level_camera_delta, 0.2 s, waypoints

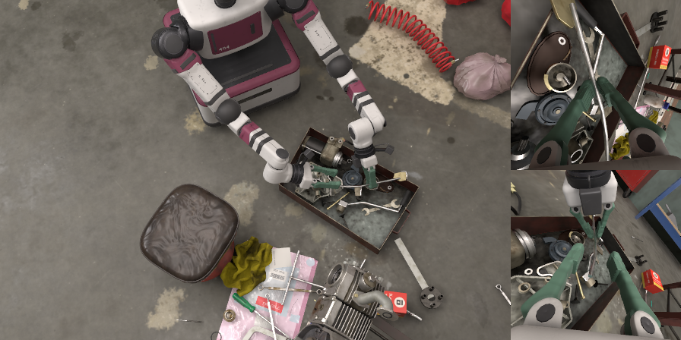R 127 1927 719, 94 35 -2, 12 -38 -92, 40. L 256 1977 719, 22 77 -60, 26 -64 -73, 6. Camera 2072, -7 93 37, 100 7 0

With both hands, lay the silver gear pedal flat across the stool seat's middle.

R500500500 L500499500500500500494
